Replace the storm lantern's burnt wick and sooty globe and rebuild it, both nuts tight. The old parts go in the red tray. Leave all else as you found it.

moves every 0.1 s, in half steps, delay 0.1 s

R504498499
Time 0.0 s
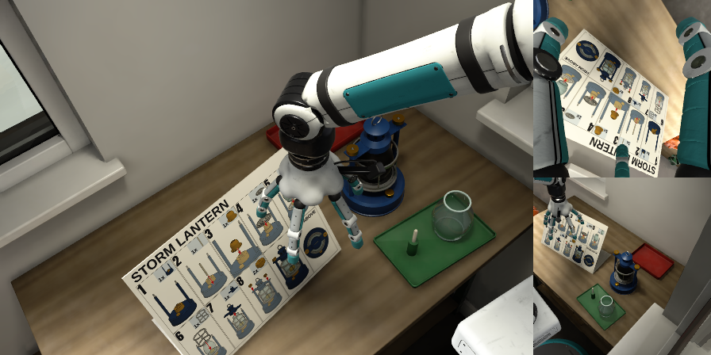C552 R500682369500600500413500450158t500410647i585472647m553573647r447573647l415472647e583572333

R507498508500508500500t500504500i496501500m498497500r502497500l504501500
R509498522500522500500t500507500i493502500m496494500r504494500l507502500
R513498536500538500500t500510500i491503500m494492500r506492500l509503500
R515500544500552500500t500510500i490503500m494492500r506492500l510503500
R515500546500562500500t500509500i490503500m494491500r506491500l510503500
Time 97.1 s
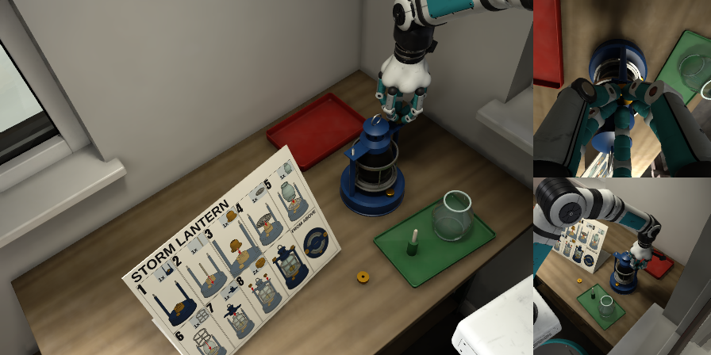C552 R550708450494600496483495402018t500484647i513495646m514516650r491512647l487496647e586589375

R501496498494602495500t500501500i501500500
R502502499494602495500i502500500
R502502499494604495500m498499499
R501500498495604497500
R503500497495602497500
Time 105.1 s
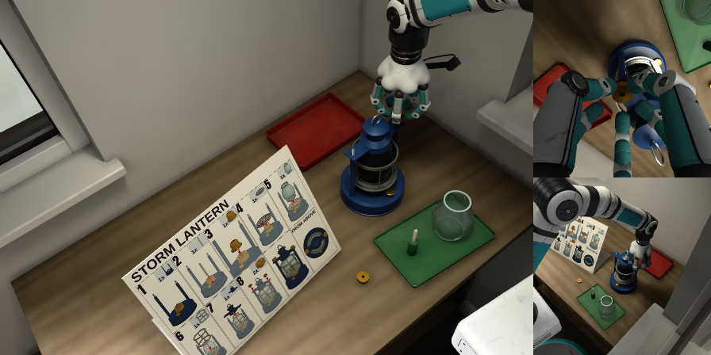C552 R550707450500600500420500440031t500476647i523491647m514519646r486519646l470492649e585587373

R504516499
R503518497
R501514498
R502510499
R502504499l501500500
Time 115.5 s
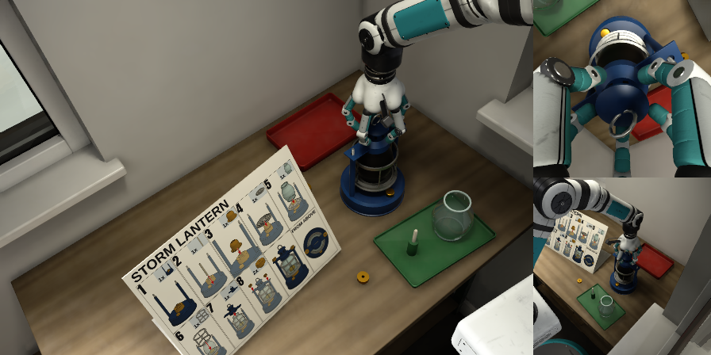C552 R536710440500600500439500579063t500460646i538488646m523532646r477532646l462488646e580587369

Rt500510500i490503500m494491500r506491500l510503500
Rt500511500i489504500m493491500r507490500l511504500
R502498499t500501500i498501500m499498500r501498500l502501500
Rt500504498i493503497m496494497r504494497l507502497
Rt500509495i487504493m492489493r508490493l512504493
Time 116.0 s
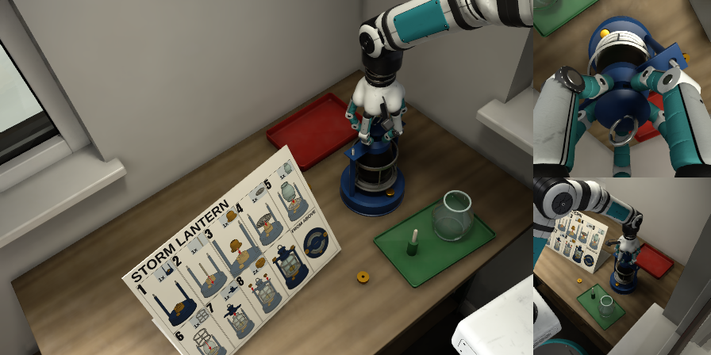C552 R536710440500600500439500579041t500471647i528491647m517524647r483523647l473491647e580587369

Rt500512494i483506491m489485491r511486491l517505491
Rt500511495m490486492
Rt500510496r509488494l514505494
R502494499i485505493r509488493
R502488499
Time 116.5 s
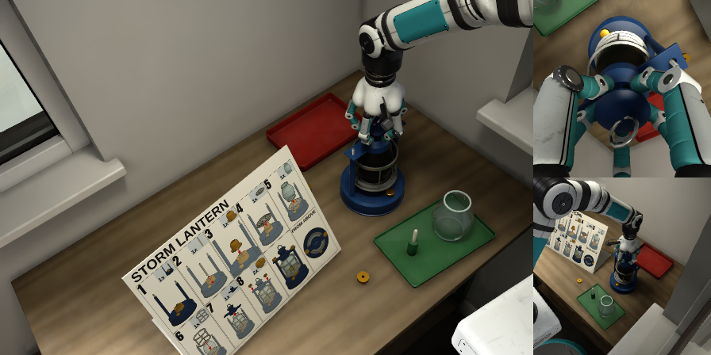C552 R536711440500600500439500579038t500473645i526491645m516522645r484522645l474492645e580587369

R504480499
R504472499
R504468499
R502468499
R502480499
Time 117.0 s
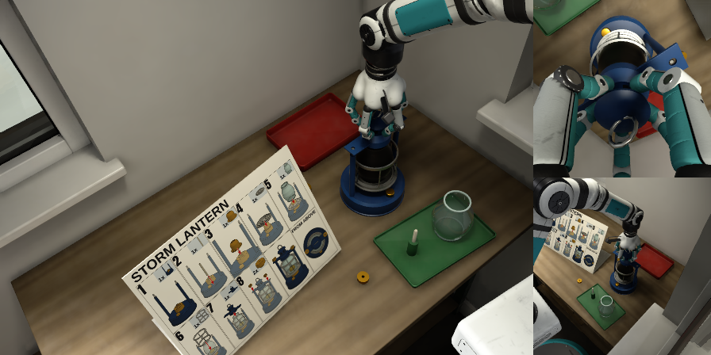C552 R536705440500600500439500579038t500472645i526491645m516522645r484522645l474492645e581585367

R502492499
hold
hold
R503480497
R502462491
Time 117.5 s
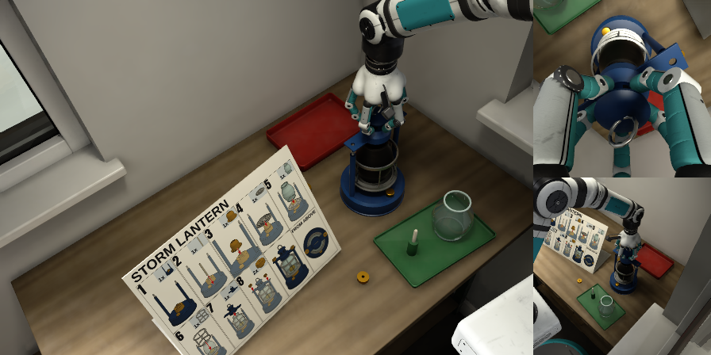C552 R536703440500600500439500579038t500472645i526491645m516522645r484522645l474492645e581584367

R496460464500502500500
R488476431500506500500
R482502403500508500500
R477526386500510500500
R476544382498512501500
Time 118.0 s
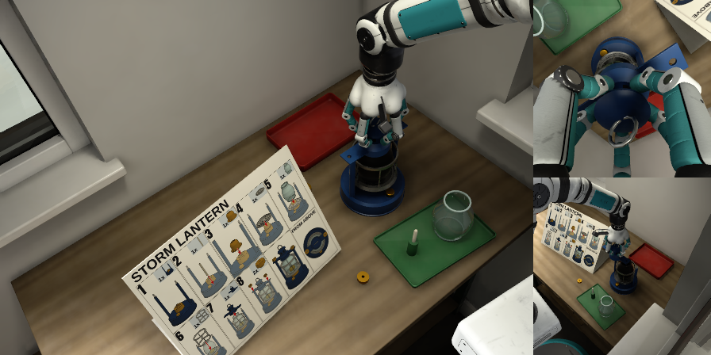C552 R533698423500600501442499582038t500472645i526491645m516522645r484522645l474492645e584578357

R479554385498512501500
R480562389498512501500
R481568391498514501500
R482572395498514501500
R480576397500514500500
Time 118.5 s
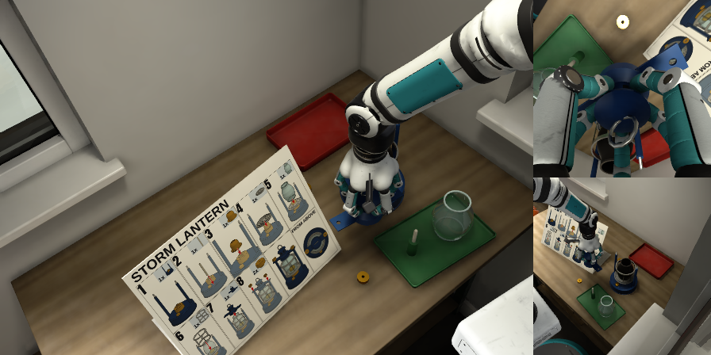C552 R526715392500600500453500588038t500472645i526491645m516522645r484522645l474492645e579577348

R482580401501514502500
R483586405499512502500
R485592413499510502500
R486596423498510501500
R490592445
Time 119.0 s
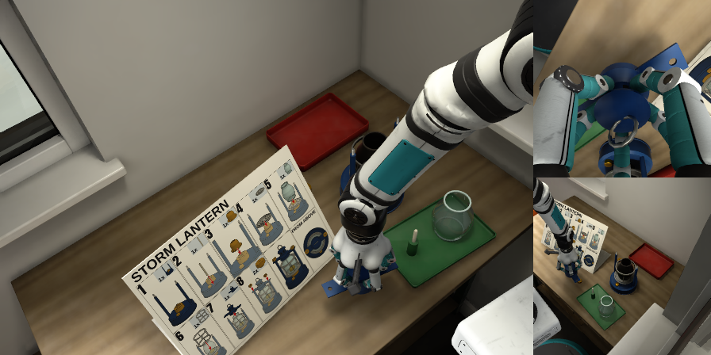C552 R521739367500600500464500593038t500472645i526491645m516522645r484522645l474492645e563584346

R495582468499504502500
R500558485
R503534497
R502514499
hold
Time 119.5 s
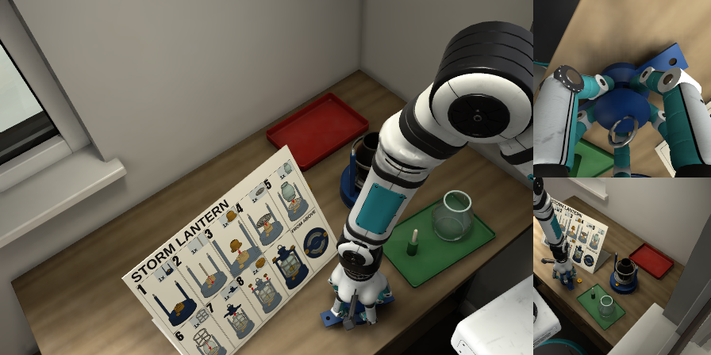C552 R519756360500600500466500594038t500472645i526491645m516522645r484522645l474492645e549596348

hold
Ri485506493m492486493r509488494l515505493
Rt500508497i489505495m494489495r507491496l511504495
Rt500503499i496502499m498496499r502497499l504501499
Rt500499500i500499500m500501500r500500499l499500500
Ri501500500r500501500
R502500501t500499500r500501500
Ri501500500m500501500r500501500l499500500
Rt500497500i502499500m502502500r498502500l497499500
Rt500492500i507498500m505507500r495506500l492497500
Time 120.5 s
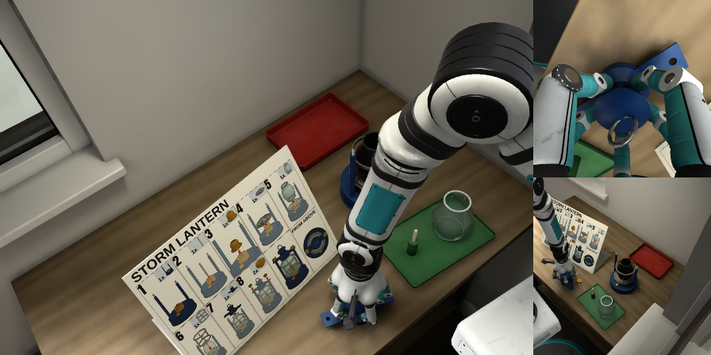C552 R519757361500600499466500594043t500470646i528490646m517524646r483524646l472491646e548597349

Rt500490500i509497500m506507500r495507500l491497500
Rt500493501m505506501r496506501l493498501
Rl496499501
Rr499502501
R502496499t500498500i502500500m502502500r498503500l497499500
R502482499t500495500i505499500m503505500r496505500l494498500
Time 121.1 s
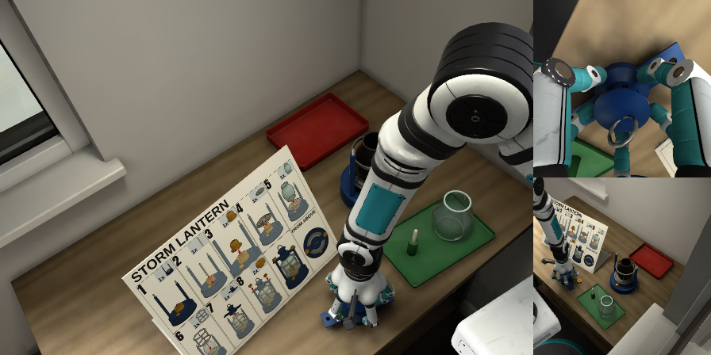C552 R519757361500600500466500594062t500460647i537487646m523531647r478531646l463488647e548597349

R502462499t500492500i508498501m505507500r494508500l491497500
R504438499t500490500i510497500m506509500r493509500l490497500
R504420505502498499500t500489500i511496500m507510500r493510500l489496500
R509412522500496500500t500488500i512496500m507510500r493510500l489496500
R512412542500494500500t500488500i512496500m507510500r493510500l488496500
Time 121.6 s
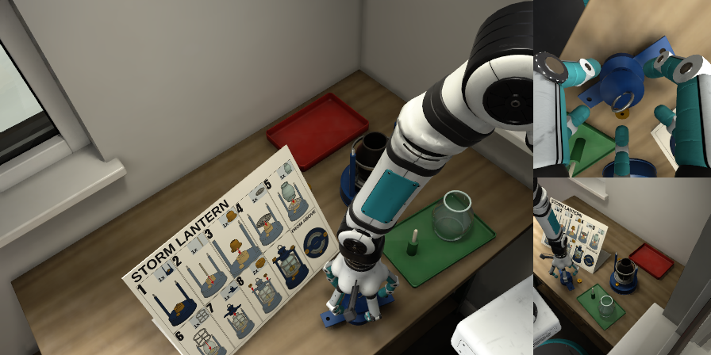C552 R519744361500600500466500594084t500449647i547485646m529541647r470541647l452485647e557588345

R515416558499492498500t500489500i512496500m507510500r493510500l488496500
R516422568499492498500t500490500i510497500m506509500r494509500l490497500
R518430576500490500500
R520436582502488499500r498503500
R521442586502488499500
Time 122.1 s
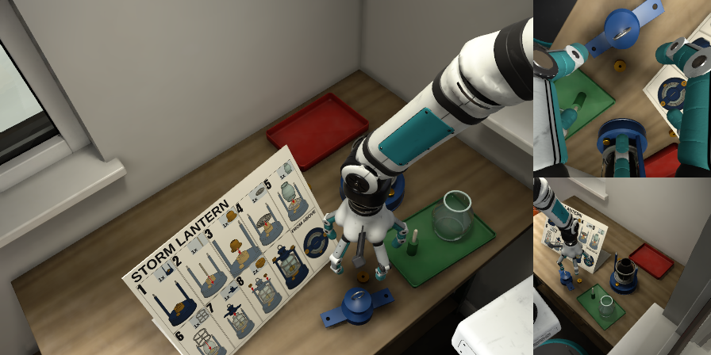C552 R523722377499600499459500591117t500433647i563480647m539554647r461554647l437479647e574578345

R519448588500488500500
R521456592500488500500
R524462595501490498500
R524468597501490498500
R523474600502488499500
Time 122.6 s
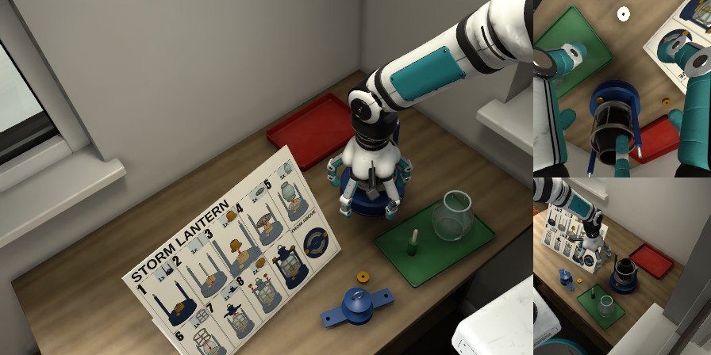C552 R528709402500600499449500586119t500432647i564479647m539555647r460555647l436479647e581577350

R523484600502490499500
R525492599502490499500
R524500595502492499500
R521506588500494500500
R517510566501496502500
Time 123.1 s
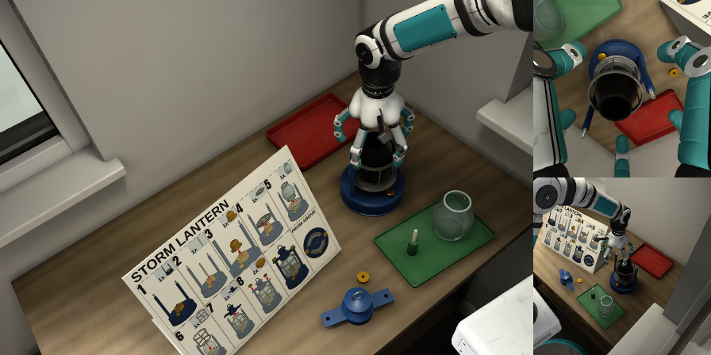C552 R534706429500600500441500581119t500432647i564479647m539555647r460555647l436479647e581582362

R513510544502498501500
R508506521
hold
hold
hold
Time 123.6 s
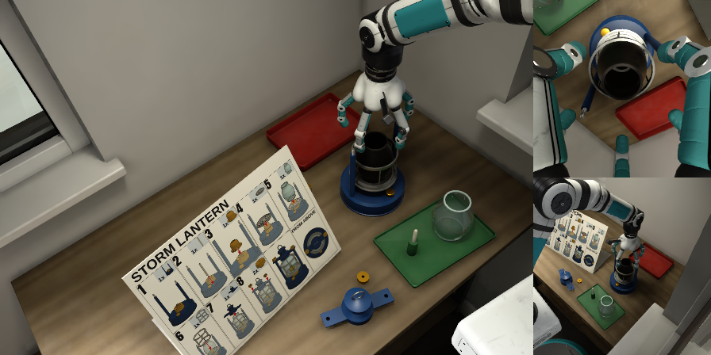C552 R536708440500600500439500579119t500432647i564479647m539555647r460555647l436479647e580586369

hold
R502522499
R502548499
R501570498
R502578499500500500500
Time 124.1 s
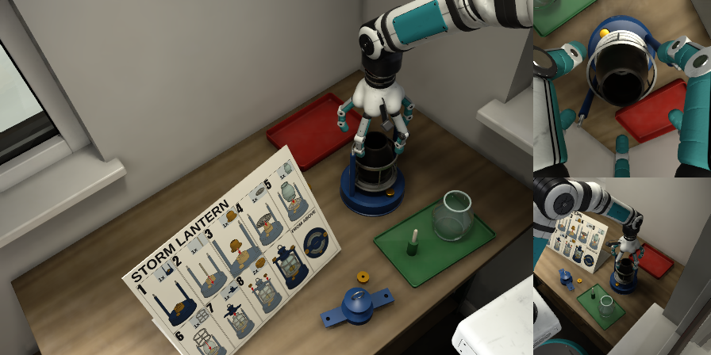C552 R536713440500600500439500579119t500432647i564479647m539555647r460555647l436479647e579588371

R502564499
R502542499
R503518497
R503504497
hold
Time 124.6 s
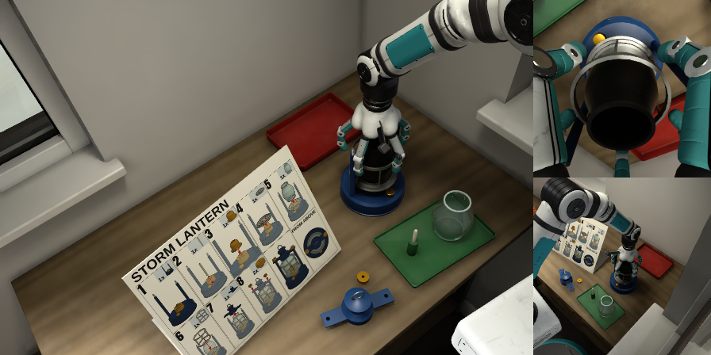C552 R536728440500600500439500579119t500432647i564479647m539555647r460555647l436479647e575595377

Rt500504500i499500500m500499500r501499500l501500500
Rt500508500i495501500m498496500r503496500l505502500
Rt500511500i492503500m496493500r505493500l508503500
Rt500510500i490503500m494491500r506491500l510503500
Ri490503500m493491500r506491500l510503500
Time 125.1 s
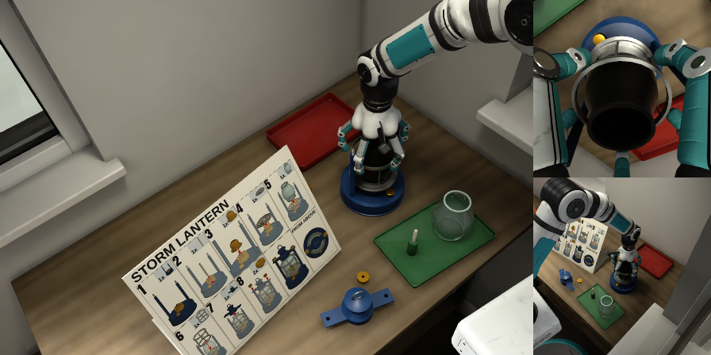C552 R536728440500600500439500579107t500440647i559481647m537551647r464550647l441481647e575595377

Rt500493500i495502500m497496500r499500500l501500500
Rt500496500i497501500r502497500l504501500
Rt500502499i491503499m494493499r506492499l510503499
Rt500510499i484506498m490487498r511486498l517506498
Ri483506498m490486498r511486498l517506498
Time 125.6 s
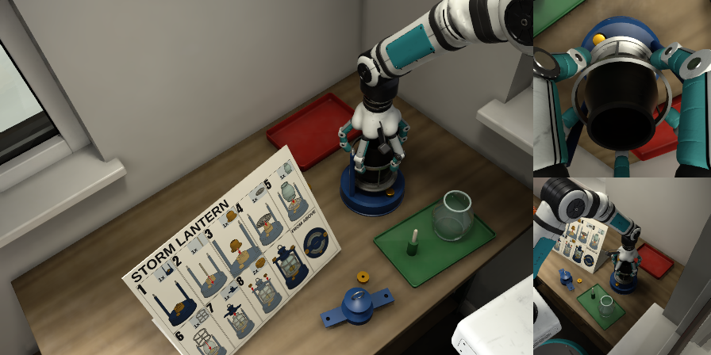C552 R536728440500600500439500579102t500439647i555481647m535547647r465547647l444481647e575595377

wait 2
Rm490488498
R502494499
R502488499
R504480499
R504476499
R502484499
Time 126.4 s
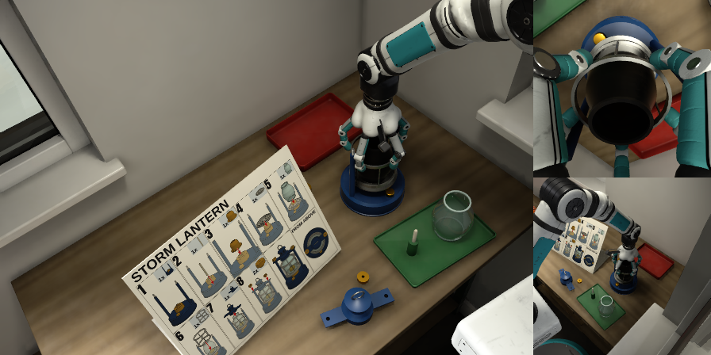C552 R536726440500600500439500579100t500440646i555481647m534546647r466547647l444481647e576594376

R502492499
hold
hold
R502474499
R502444499
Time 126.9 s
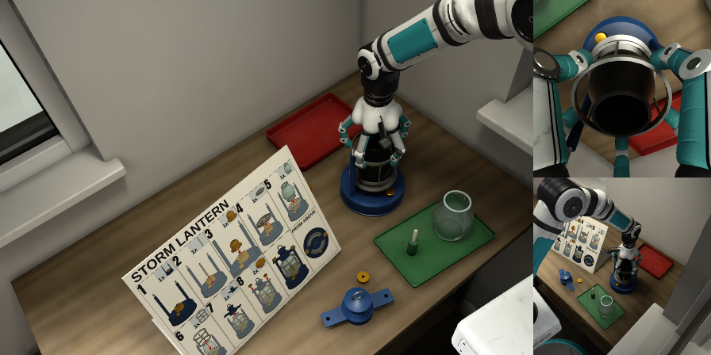C552 R536724440500600500439500579100t500440646i555481647m534546647r466547647l444481647e576593375

R504410499
R504386499
R502374499
R501378496
R491404476
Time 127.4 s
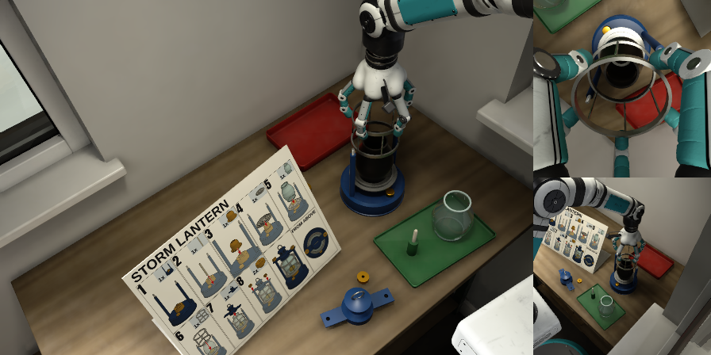C552 R536696440500600500439499579100t500440646i555481647m534546647r466547647l444481647e582583365

R477434450
R459468418
R446492393
R443512383
R445524385
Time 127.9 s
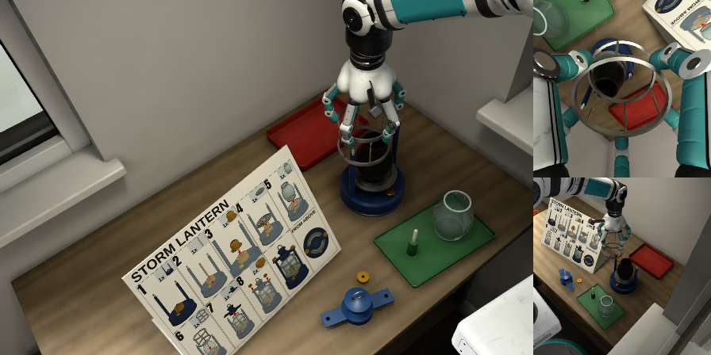C552 R526685420500600501439500579100t500440646i555481647m534546647r466547647l444481647e585576352

R446536387
R447546388
R448552392
R448556394
R451562396
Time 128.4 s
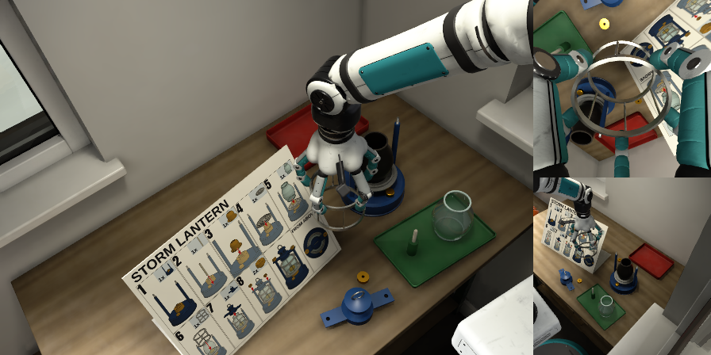C552 R510697390500600501439500579100t500440646i555481647m534546647r466547647l444481647e580575343

R451568398
R452570401
R455574405
R456580407
R455584409
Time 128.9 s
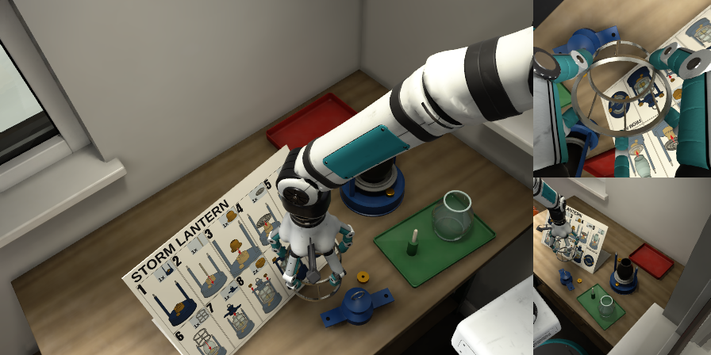C552 R497717363500600500439500579100t500440646i555481647m534546647r466547647l444481647e566580339

R458588412
R460588420i484507498m489489498r509487498l517506498
R472584439
R482574461
R493554483
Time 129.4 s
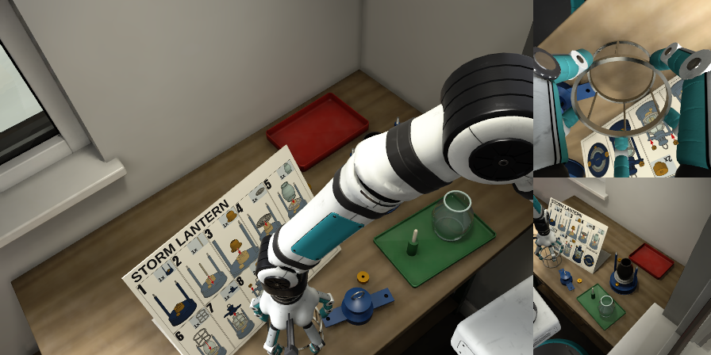C552 R486740342501600500439500579100t500440646i555482647m534547647r465546647l444480647e547593333

R499534496
R500516500
hold
Rm491488498r511488498l517508498
hold
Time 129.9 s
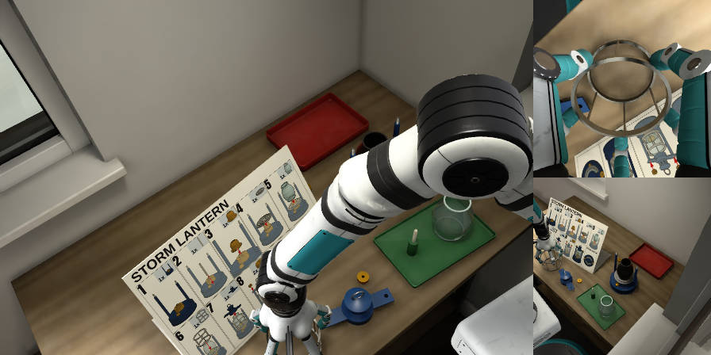C552 R485747341500600500439500579100t500440646i555482647m533547647r465546647l444480647e541599333

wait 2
Rt500504500i492503499m495494499r505494499l509504499
Rt500499500i500501500m499500500r500499500l501500500
Ri501500500m500501500r499500500l499500500
Rt500499500r500501500l499500500
Rt500499500i501500500m500501500r500501500l499500500
Rt500499500m501501500r500501500
Rt500495500i505498500m503504500r497504500l496499500
Rt500496500m504505500r497504500l496499500
Rt500498500i504499500m503504500r498504500
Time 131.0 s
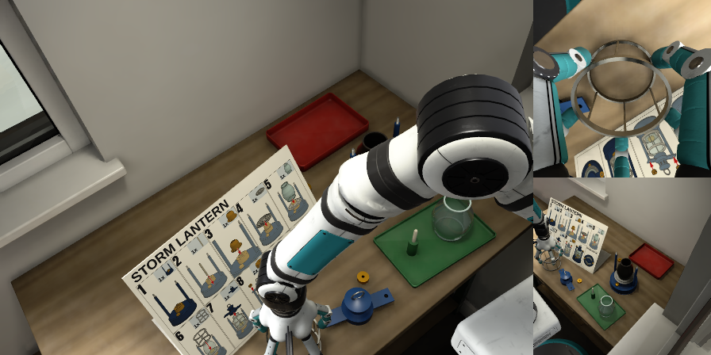C552 R485747341500600500439500579107t500437647i558481647m536549647r464549647l442480647e541599333

Rl498500500
R504486499r500501500
R504464499
R507438508t500504500i497501500m498497500r502497500l503502500
R515418523t500508500i493502500m496494500r504494500l507503500
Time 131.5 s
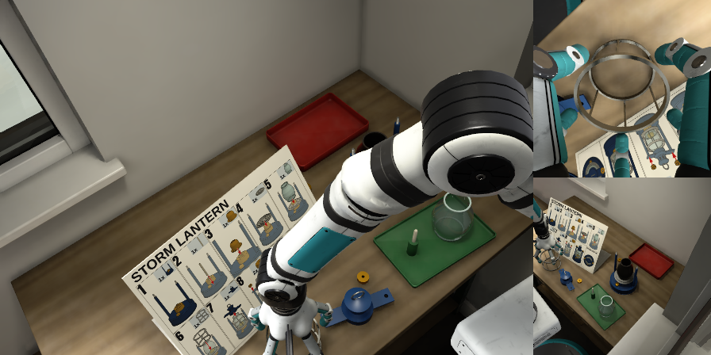C552 R485744341500600500439500579114t500435647i561480647m538553647r462552647l438479647e543597332

R526410545t500511500i490503500m494492500r506492500l510503500
R536414567t500509500i489504500m493491500r507491500l511503500
R545422583t500508500i489504500m493490500r507491500l511504500
R550430592t500509500i489504500m493490500r507490500l511504500
R551438596t500505500i495502500m497496500r503496500l505502500
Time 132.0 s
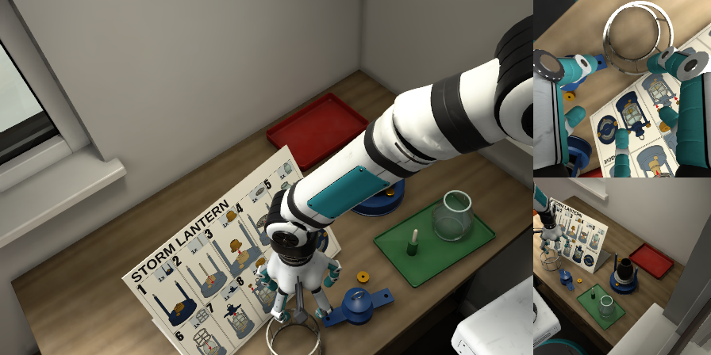C552 R493722355499600500439500579089t500447647i550484647m531543647r469542647l450484647e560584336

R554446599t500505500i495501500m497496500r503496500l505502500
R554452601i497501499m498497499r502497499l503501499
R556458605t500506499i491503498m495493498r505493498l509503498
R556464607t500502500i499500500m499499500r501499500l501500500
R558470606t500504499i495502499m497496499r503496499l505501499
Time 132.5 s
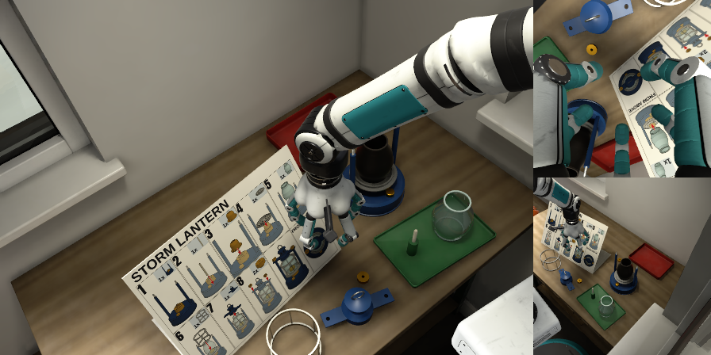C552 R507707382499600499439500579071t500455646i541487646m525535646r475535646l459487646e573578343

R559476608t500499500i503499501m502502501r498502501l497499501
R559482610
R559490610t500498501
R559496610
R559500608
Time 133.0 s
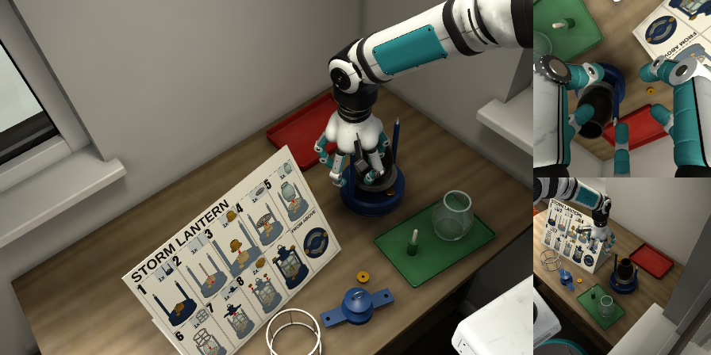C552 R522702412499600499439500579070t500456646i541487646m526535646r474535646l459487646e579579353

R556508605
R549512590
R538512566
R524508539
hold
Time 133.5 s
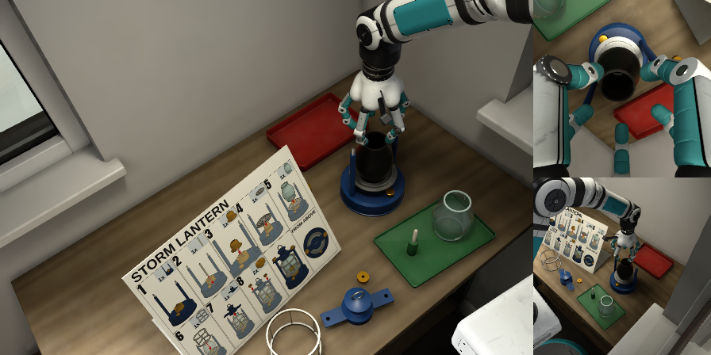C552 R535704438500600499439501579071t500456647i541487646m526535646r474535646l458487646e581584366

R502500501
hold
hold
hold
R503516497
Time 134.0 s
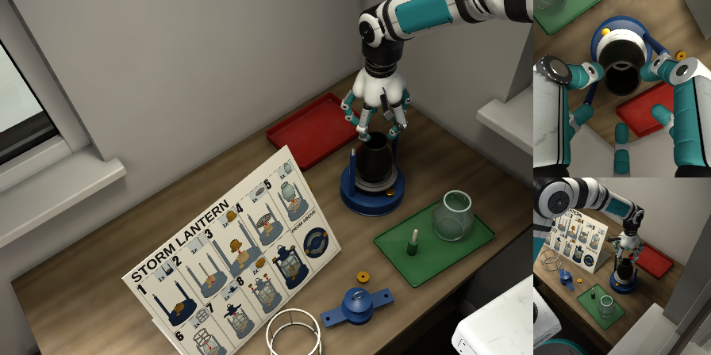C552 R536705440500600500439500579071t500456647i541487646m526535646r474535646l458487646e581585368

R503536497
R502552499
R502558499
R502548499
R504530499
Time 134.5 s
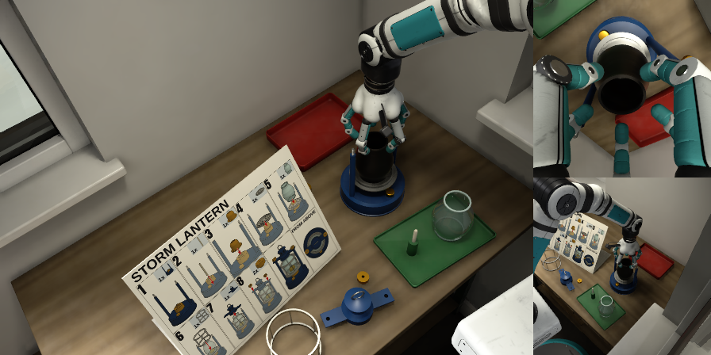C552 R536717440500600499439500579071t500456647i541487646m526535646r474535646l458487646e578589372

R504514499
hold
hold
Rt500502500i499500500m499499500r501499500l501500500
Rt500506500i495502500m497496500r503496500l505501500
Rt500509500i492503500m495494500r505494500l508503500
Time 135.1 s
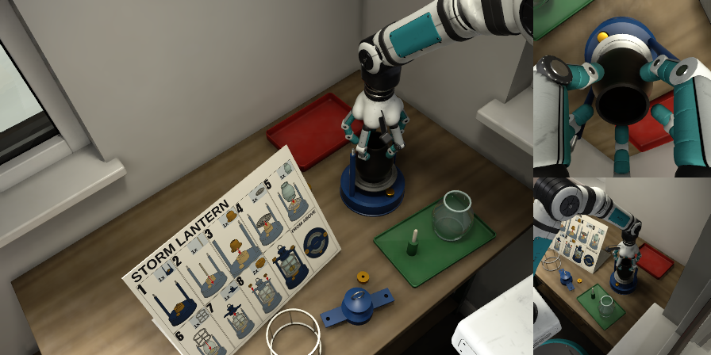C552 R536720440500600500439500579070t500457647i541487646m526535646r474535646l459487646e577591373

Rt500511500i490503500m493492500r507492500l510503500
Rt500511500i489503500m493491500r507491500l511504500
Rt500506500i495501500m497496500r503496500l505502500
R502498499t500504499i497501499m498497499r502497499l502501499
Rt500508496i490503496m494491496r507491496l509503496
Rt500513493i483505492m489485492r511485492l516505492
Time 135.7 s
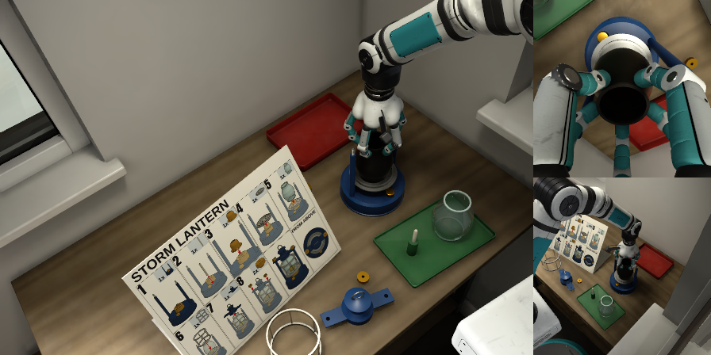C552 R536720440500600500439500579054t500466648i533489647m521529648r479529648l467490647e577591373

Rt500515493i481506491m488483491r512483491l518506492
Ri482506492
Rr512484492l517505493
hold
R502492499
R502486499
R502480499
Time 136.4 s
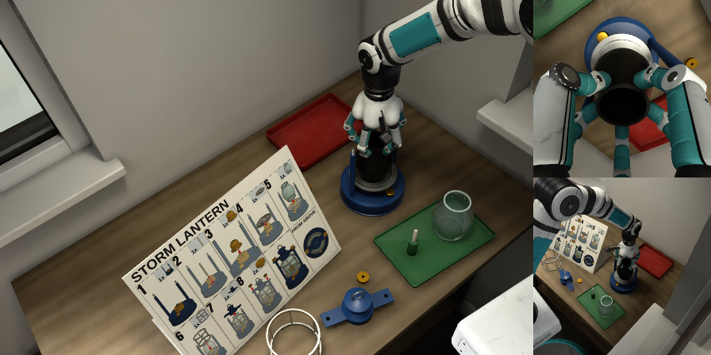C552 R536720440500600500439500579052t500467646i532490646m520528647r480528647l469490646e577591373

R504478499
R504482499
hold
hold
hold
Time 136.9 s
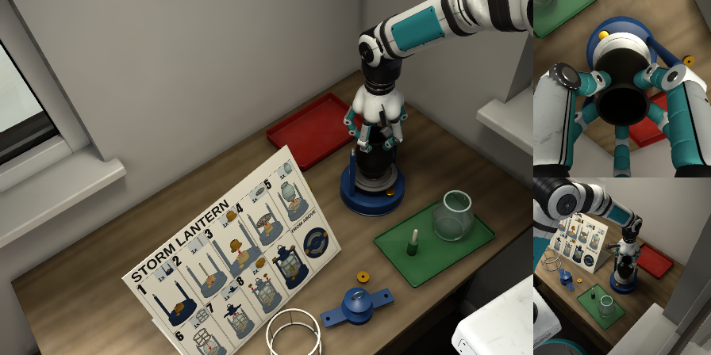C552 R536716440500600500439500579052t500467646i532490646m520528647r480528647l469490646e578589372

R502480499
R501460502
R491450519
R477452542
R462456569t500514495r513485492
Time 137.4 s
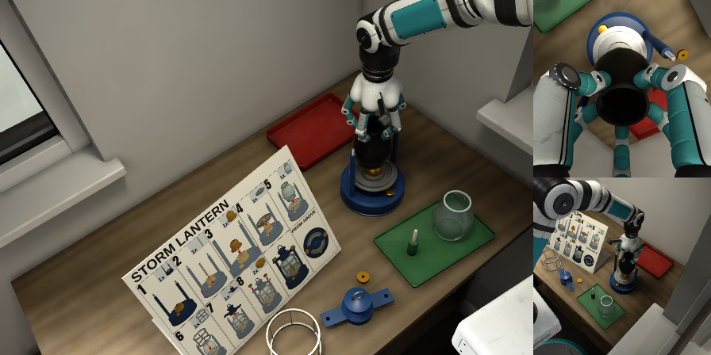C552 R535708443500600500439500579052t500467646i532490646m520528647r480528647l469490646e579588370

R454460584
R451464589
R454466584
R465474566
R476482547
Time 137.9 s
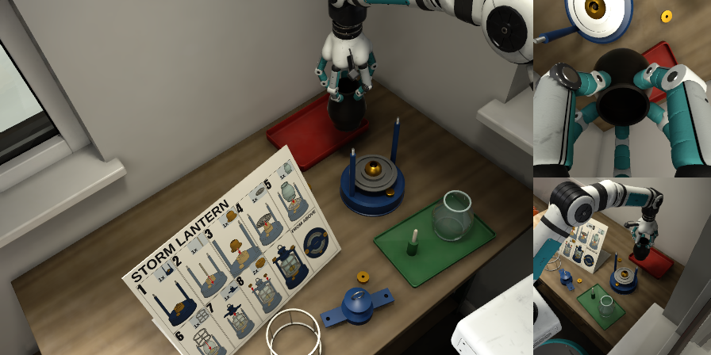C552 R522698465500600499439501579052t500467647i532490646m520528647r480528647l469490646e573601382

R490490522
hold
hold
R502496499 B501500500
B507501500
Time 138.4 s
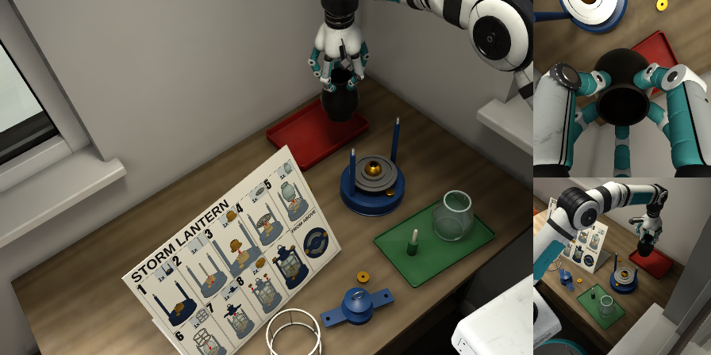C552 R519697469500600500439500579052t500467647i532490646m520528647r480528647l469490646e570607385

B517502500
Ri482505492m487485491 B527503500
B532504500
B532504500
R503496497 B525503500
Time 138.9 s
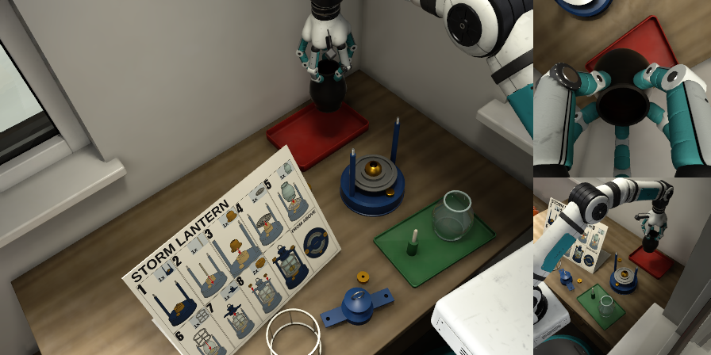C552 R512697480500600500439500579052t500467647i531490646m520528646r480528647l469490646e564607394

B513501500
hold
hold
hold
hold
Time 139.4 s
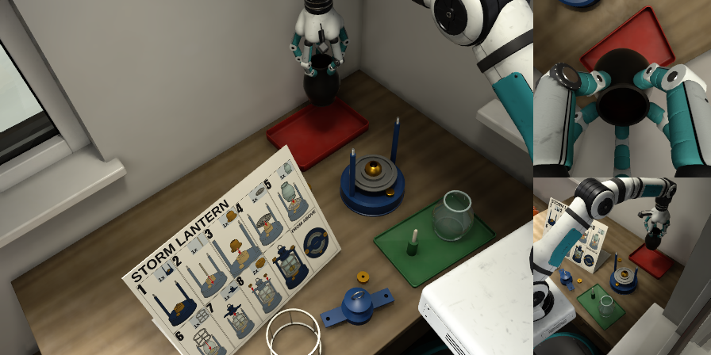C552 R510696483500600500439500579052t500467647i531490646m520528646r480528647l469490646e561606399

hold
hold
hold
R503498497
R497510497
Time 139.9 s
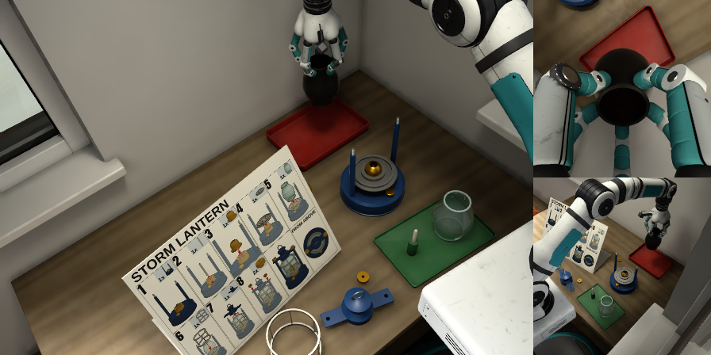C552 R509697484500600500439500579052t500467647i531490646m520528646r480528647l469490646e560607399

R490524493
R480546487
R472562483m488485492r514485491
R465574481
R465574479
